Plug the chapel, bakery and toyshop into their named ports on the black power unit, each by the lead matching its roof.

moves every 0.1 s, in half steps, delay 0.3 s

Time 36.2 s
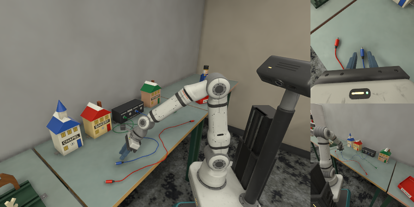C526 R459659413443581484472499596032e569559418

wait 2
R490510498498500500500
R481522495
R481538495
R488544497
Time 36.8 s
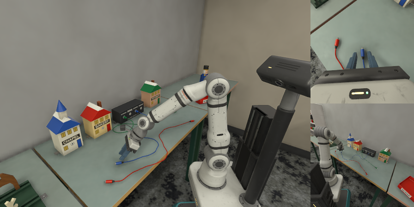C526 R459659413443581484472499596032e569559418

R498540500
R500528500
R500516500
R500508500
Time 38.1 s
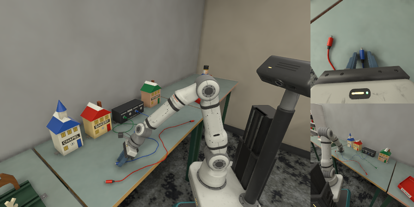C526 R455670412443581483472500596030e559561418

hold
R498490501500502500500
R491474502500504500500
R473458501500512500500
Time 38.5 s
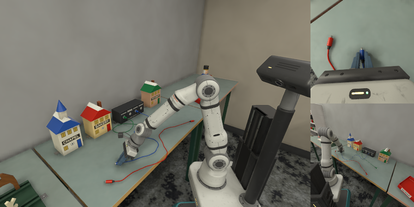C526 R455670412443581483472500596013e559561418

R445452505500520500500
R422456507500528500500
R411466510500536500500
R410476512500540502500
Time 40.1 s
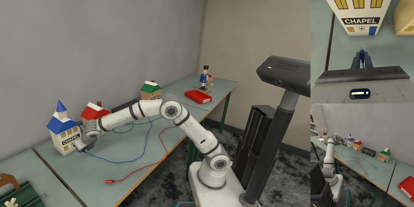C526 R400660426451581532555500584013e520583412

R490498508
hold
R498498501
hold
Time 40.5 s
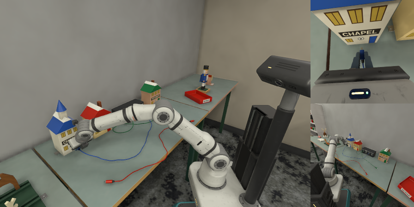C526 R393660431453581535560500580013e512591413

hold
hold
R495496505
R487492509502502500500
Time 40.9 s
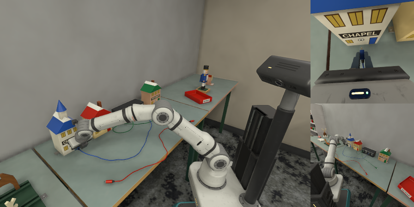C526 R393660431453581535560500580013e511591413

R482492512
R485494511
R487498509
R489498510
R490500508
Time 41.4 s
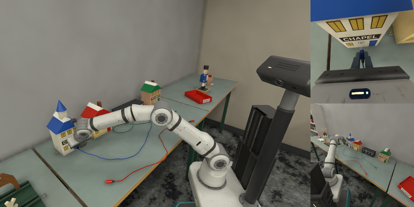C526 R391659432453581536560500580013e510593414

R490500508
R490500508
R490498508
R487498511
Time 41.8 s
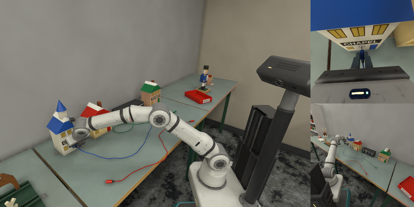C526 R388659434453581536560500580013e508596415

R484498513
R484498513
R482498514
R482498514
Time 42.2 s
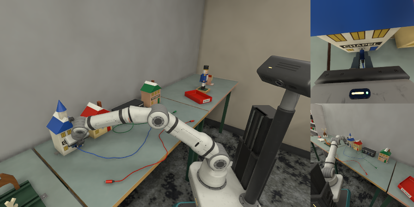C526 R387659435454581535561500580013e506598415

R482498514
hold
hold
hold
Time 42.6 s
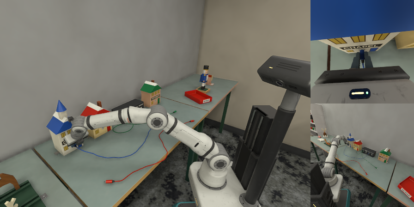C526 R386659436455582535561499580013e505599416

R493500504
R500500502
R502500499
R505500497
hold
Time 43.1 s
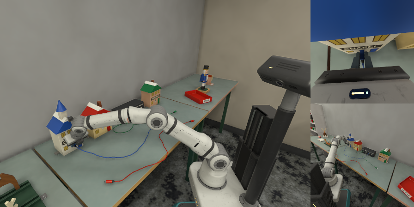C526 R386659436455582535561499580013e505599416

hold
R502498500500500500500
hold
hold
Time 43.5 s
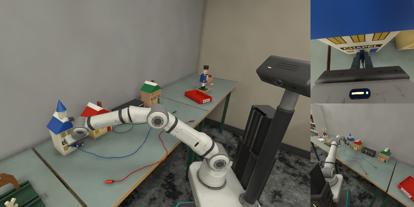C526 R386659436452580536560500580013e506597415

hold
hold
hold
hold
hold
R502498500500500500519
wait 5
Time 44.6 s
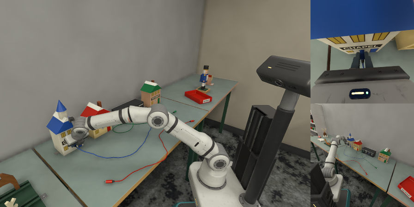C526 R386659436452580536560500580018e506597415

hold
R505494495
R516486487500500498500
R529474476500496498500
R543464468500492500500
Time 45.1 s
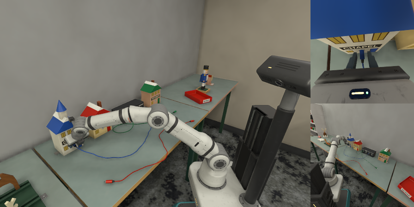C526 R386659436452580536560500580032e506597415

R559462455500486500500
R576466443500480500500
R585476433500474500500
R590484432500470500500
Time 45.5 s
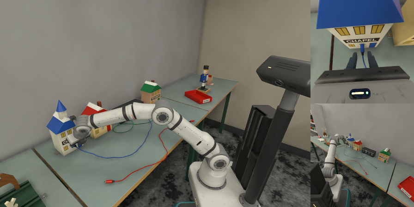C526 R393654431451580534557500582032e511591414

R590492430499468498500
R590498430499468498500
R590500430500466500500
R590504430500466500500
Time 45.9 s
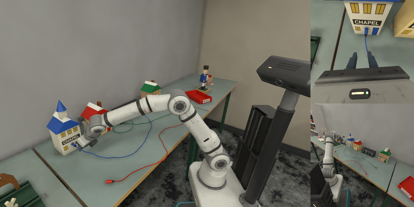C526 R409650418446580525541499591032e528577411

R590508430500466498500
R590514432500468498500
R590518430500470500500
R590522432498474500500
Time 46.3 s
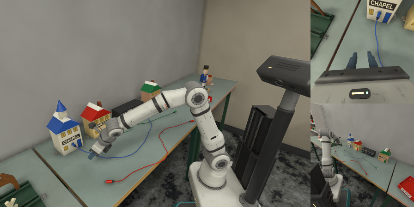C526 R425650405442580513522499598032e545567410

R579524440499478498500
R564526450499484498500
R544526466500488500500
R526522480
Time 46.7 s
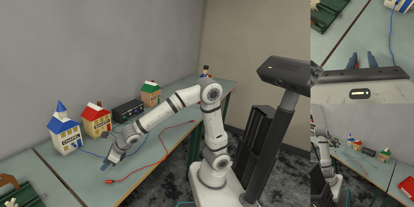C526 R445654390441580500499499600032e558562410

R511516490
R503510497
hold
hold
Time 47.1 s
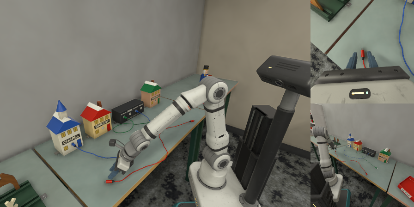C526 R453658384441580496492499600032e563561409

hold
R500500500
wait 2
R500502502
R491510502
R483520502499498498500
R481536501
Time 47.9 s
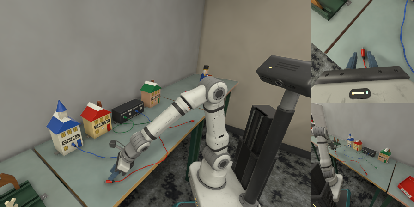C526 R453659383441581496492499600032e562561409

R489544501
R498540500
R500528500
R500516500
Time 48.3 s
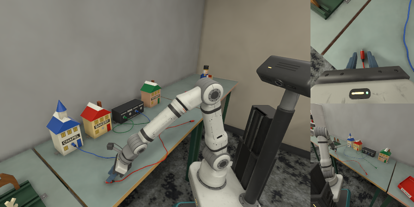C526 R450664384442581495492500600032e558562408

R500510500
hold
R500500500
hold
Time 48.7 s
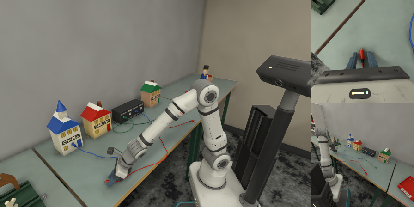C526 R450670384442581495491500600032e554563407

hold
R500498500500500500468
hold
hold
R500500500
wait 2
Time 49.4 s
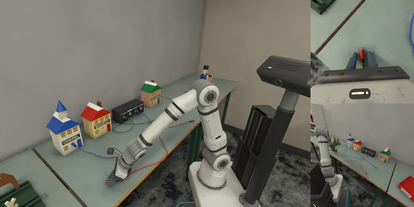C526 R450670384442581495491500600032e554564407

hold
hold
R501492504
R498476514500502500500
R495462534500506500500
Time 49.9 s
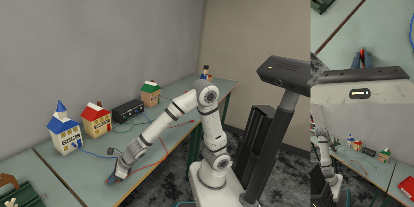C526 R450670384442581495491500600013e554564407

R491458562500510500500
R488462588500516500500
R485468608500522500500
R483474617502528500500
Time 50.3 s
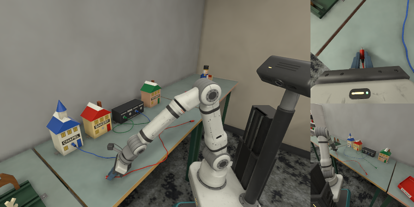C526 R450665388442581496494500600013e556563408

R479480623502530500500
R477486624502532500500
R477492624500534500500
R475494624500534500500
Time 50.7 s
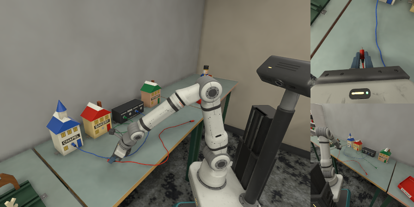C526 R447659406442581504507500600013e559561413

R473496621502534500500
R469500620502534500500
R468502620502532500500
R462506618500530500500
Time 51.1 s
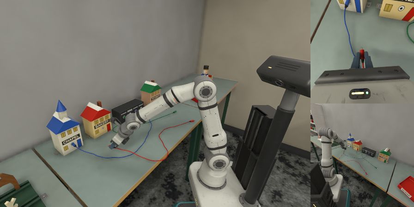C526 R442657434445581518531501595013e556562418

R454510614500526500500
R450512599502522500500
R452510576502516500500
R459506549501510502500
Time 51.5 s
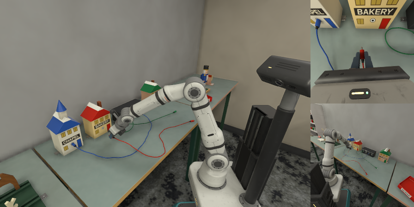C526 R435658457450581529551500586013e547566423

R470504529
R482502516
R490498508
R495498503500502500500
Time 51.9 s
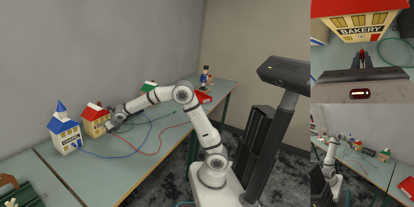C526 R426660472453581535559500581013e536572429

hold
hold
hold
R495496505
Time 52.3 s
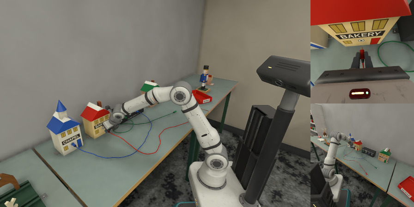C526 R424660473453581535560500580013e534573430

R489494510
R484494513
R487498511500498500500
R487498509
R490498508
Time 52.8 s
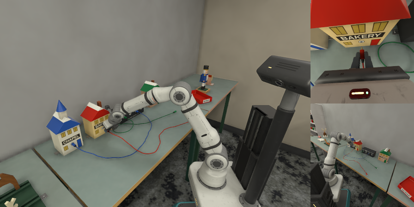C526 R423659474453581535560500580013e533574431

R490498508
R490500508
R490500508
R490500508
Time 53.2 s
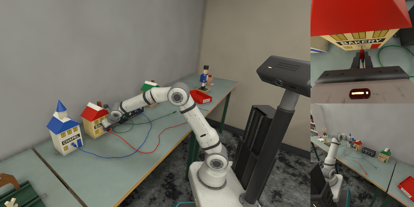C526 R421659476453581535559500581013e531575432

R487500511
R484500513
R480500514
R480500515
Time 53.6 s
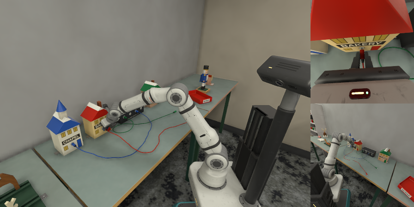C526 R420659477453581535559500581013e530577432

R480500515
R480500515
hold
R482500514
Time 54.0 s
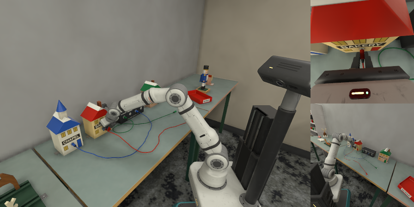C526 R419659477454582534559500581013e529578433

hold
hold
hold
hold
R492500506
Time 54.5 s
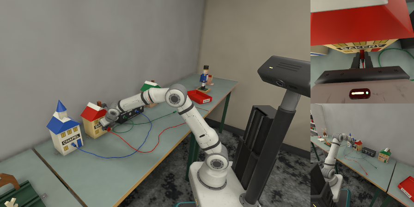C526 R418659478454582534559500581013e528578433

R498500501
R502500499
hold
R505500497
hold
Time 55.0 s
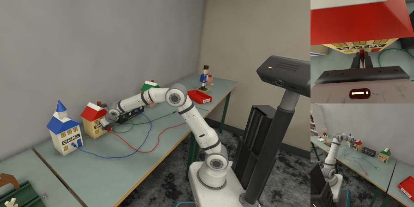C526 R418659478453581534559500581013e529577433

hold
R502498500500500500500
hold
hold
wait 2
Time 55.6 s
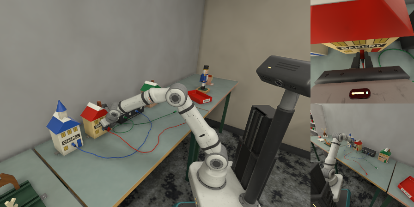C526 R418659478452580535559500581013e530577433

hold
hold
hold
R500498500500500500519
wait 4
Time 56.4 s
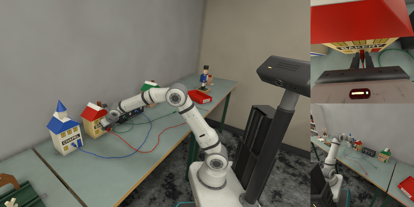C526 R418659478452580535559500581016e530577433

R507494496
R517486490500502498500
R536472487500506498500
R559466488500510500500
R585466499498520500500
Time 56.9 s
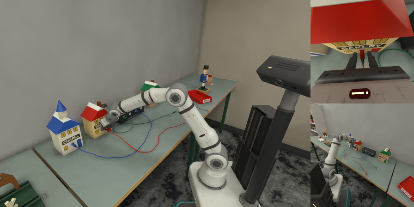C526 R419659478452581535559500581032e530577433

R607472511498528500500
R616480523500536500500
R620486531500540500500
R615490533500542498500
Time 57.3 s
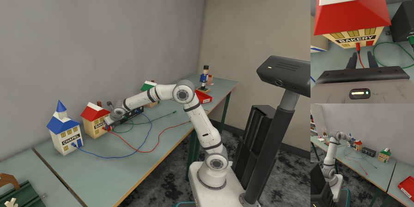C526 R429653476455581538565500576032e539570430

R610496536499544498500
R605498535499544498500
R600498536500544498500
R596498535500544498500
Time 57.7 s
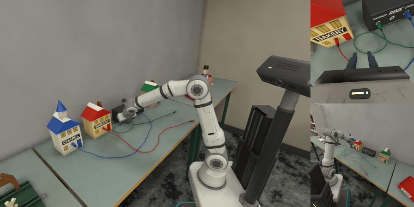C526 R450650480464581547580501560032e554564427

R593500532500544500500
R591502531500544500500
R589502531500542500500
R587502532499542498500
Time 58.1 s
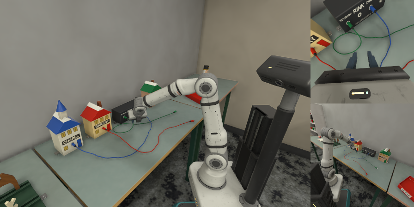C526 R473649488482581556595500530032e562561425

R585502532500544498500
R585502530500544498500
R585504530500542500500
R587502530500542500500
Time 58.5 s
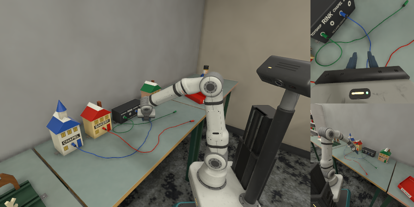C526 R489649493496581559600501505032e567560425

R587504530500544500500
R585504530500544498500
R585504530500542500500
R587504530500542500500
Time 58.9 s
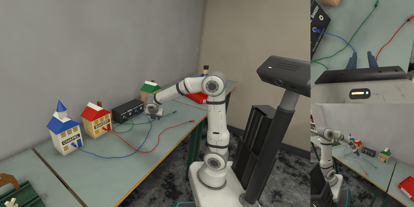C526 R508650500516581557596500472032e570559426

R591504531500542500500
R593508534499544498500
R594508534499544498500
R598510535500542498500
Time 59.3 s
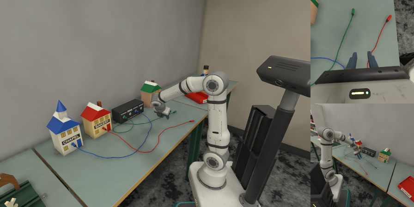C526 R525651506532581549584501445032e572559427

R604510537502542500500
R609512540500542500500
R611516543500540500500
R601518540500532498500
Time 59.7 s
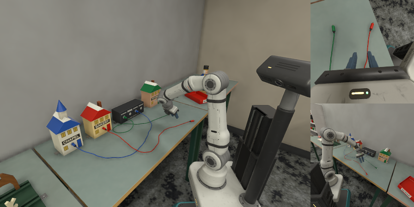C526 R542652512544581539566500425032e573560431

R584518534500524498500
R558516525500514498500
R535514515500508500500
R517510506
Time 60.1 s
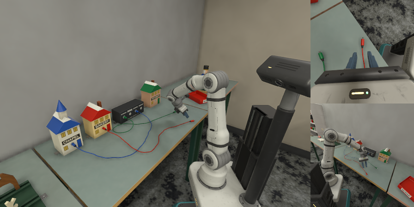C526 R566656520553581524541500409032e575560437

R507506504
R501504502
hold
R500500500
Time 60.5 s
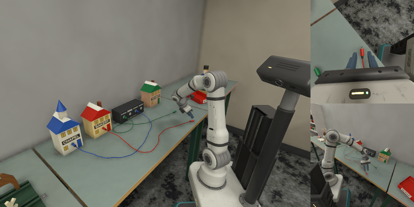C526 R574658524555581520534500406032e575561440

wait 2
R502502500
R507510504500502500500
R515520506
R515534508502502499500
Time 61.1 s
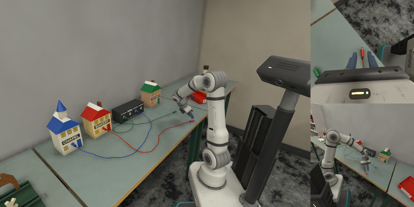C526 R575659524555581520534500406032e575561441

R509542504502502499500
R504540501
R502528500
R500514500
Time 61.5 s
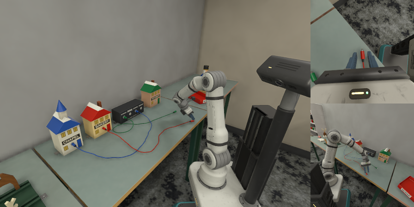C526 R578664525556581520533500406032e575562443

R500508500
hold
hold
R500500500
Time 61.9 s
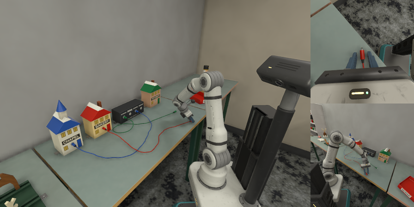C526 R578669525556580520533500405032e573563447

hold
hold
R500500500500500500468
hold
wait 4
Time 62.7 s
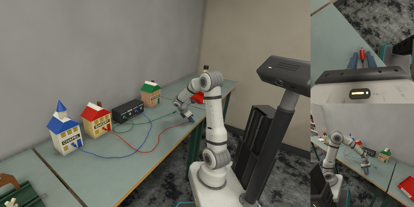C526 R578669525556580520533500405023e573563447

R496492501500498500500
R487476501500494500500
R472464505500486500500
R452462509500476500500
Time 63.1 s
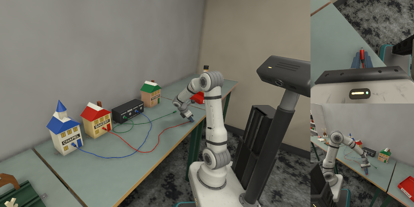C526 R578669525556580520533500405013e573563447

R438468515500468500500
R432474516500462500500
R432480518500458500500
R432484516500456500500
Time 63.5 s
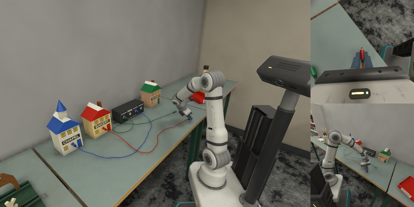C526 R574665526555580523539500408013e573562443

R434488514500456502500
R439492513500458502500
R443492514500458500500
R443494514500458500500
